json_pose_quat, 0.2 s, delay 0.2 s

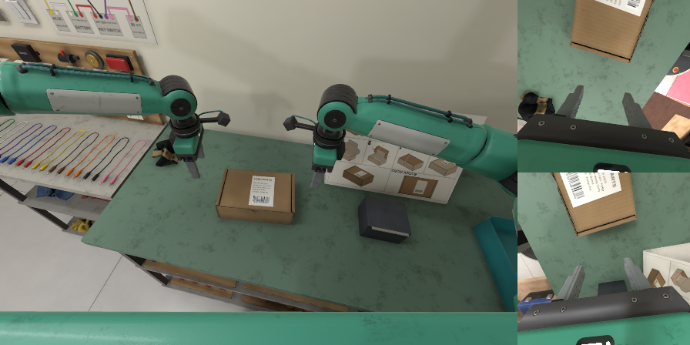R 516 -156 204, 1 0 -100, 98 -21 1, 66. L 549 172 205, 0 0 -100, -100 0 0, 66. Base. Head 0 50. Camera 133 0 669, 64 0 -77, 0 -100 0
{"right": {"position": [0.516, -0.156, 0.204], "rotation": [0.001, 0.778, 0.629, 0.003], "gripper": 0.066}, "left": {"position": [0.549, 0.172, 0.205], "rotation": [0.002, 0.706, -0.708, -0.002], "gripper": 0.066}, "base": [0.000, 0.000, 0.000], "head": [0.001, 0.873]}

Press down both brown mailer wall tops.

{"done": true}
